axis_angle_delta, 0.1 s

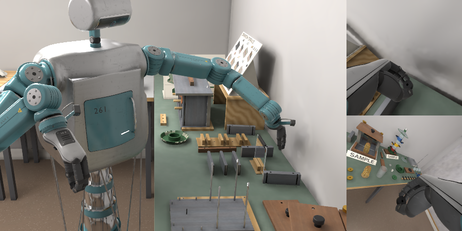R 460 -311 301, 1 0 -100, 100 -1 1, 19, tips 14 29 124, 23 63 125, 6 63 125. L 403 686 79, 15 8 -98, 44 -90 -1, 20, tips 15 -29 124, 24 -65 126, 6 -63 125. Base. Camera 1207 -658 788, -70 62 -36, 66 75 2

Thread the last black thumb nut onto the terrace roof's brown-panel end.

right position: 0.0 0.0 0.0; gripper: 0.4; thumb: 0.2 2.5 -0.9; index: -0.1 -1.3 -0.4; middle: 0.0 -1.3 -0.6
left position: -0.9 -0.4 3.4; rotation: -0.88 0.47 0.09 0.1; gripper: 0.4; thumb: 0.3 -2.0 -0.7; index: -0.2 1.3 -0.4; middle: -0.1 0.7 -0.4
base: 0.0 0.0 0.0
